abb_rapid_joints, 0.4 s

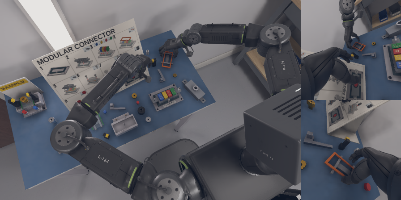R joints 90 36 -114 80 105 -31 -17, 600 -119 883, 0 0 -100, 60 80 0, 52, tips 13 7 104, 20 72 105, 5 72 105, -8 34 56, -18 33 51. L joints 81 42 -84 106 76 -55 12, 523 59 977, 0 0 -100, -59 80 0, 53, tips 12 -6 105, 20 -72 106, 5 -72 106, -8 -34 55, -17 -33 50. Torso joints 723. Base. Camera 151 245 1711, 30 -19 -94, -44 -90 4
T_ROB_R: MoveAbsJ [90.3,35.8,-113.5,80.4,105.3,-30.9,-16.9], vmax, fine, tool0;
T_ROB_R: g_MoveTo 52.4;
T_ROB_R: Set_thumb [12.6,6.8,104.2];
T_ROB_R: Set_index [19.9,71.7,105.4];
T_ROB_R: Set_middle [5.3,71.9,105.0];
T_ROB_R: Set_ring [-8.3,33.8,55.9];
T_ROB_R: Set_little [-18.1,32.8,50.5];
T_ROB_L: MoveAbsJ [81.2,41.7,-84.1,105.7,76.1,-55.2,12.3], vmax, fine, tool0;
T_ROB_L: g_MoveTo 53.0;
T_ROB_L: Set_thumb [12.3,-6.2,104.7];
T_ROB_L: Set_index [20.2,-71.8,105.7];
T_ROB_L: Set_middle [5.0,-71.8,105.6];
T_ROB_L: Set_ring [-8.1,-33.5,55.1];
T_ROB_L: Set_little [-17.5,-32.8,50.0];
Set_torso [723.4];
Set_base [0.0,0.0,0.0];

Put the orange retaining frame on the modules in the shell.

T_ROB_R: MoveAbsJ [88.7,35.4,-113.7,79.3,105.3,-29.7,-17.8], vmax, fine, tool0;
T_ROB_R: g_MoveTo 41.0;
T_ROB_R: Set_thumb [12.6,12.8,104.2];
T_ROB_R: Set_index [19.9,66.7,105.4];
T_ROB_R: Set_middle [5.3,66.9,105.0];
T_ROB_R: Set_ring [-8.4,34.3,55.4];
T_ROB_R: Set_little [-17.3,32.8,49.9];
T_ROB_L: MoveAbsJ [81.3,41.7,-84.0,105.8,76.2,-55.3,12.3], vmax, fine, tool0;
T_ROB_L: g_MoveTo 53.1;
T_ROB_L: Set_thumb [12.3,-6.1,104.7];
T_ROB_L: Set_index [20.2,-71.9,105.7];
T_ROB_L: Set_middle [5.0,-72.0,105.6];
T_ROB_L: Set_ring [-8.1,-33.6,55.3];
T_ROB_L: Set_little [-17.4,-33.5,49.1];
Set_torso [722.2];
Set_base [0.1,-0.1,0.0];
